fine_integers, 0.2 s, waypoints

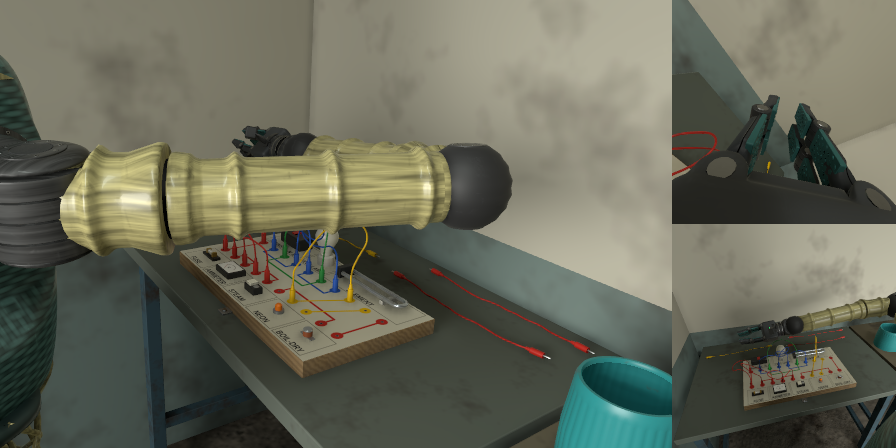R 752 -33 287, 44 89 -9, 71 -28 65, 24. Base. Camera -362 -818 566, 85 42 -33, 46 -89 5
75188,-3262,28651,-13096,-16866,-19141,2427,0,0,0

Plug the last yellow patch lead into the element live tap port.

75822,-5837,28535,-11469,-17815,-19183,2427,4,1,0
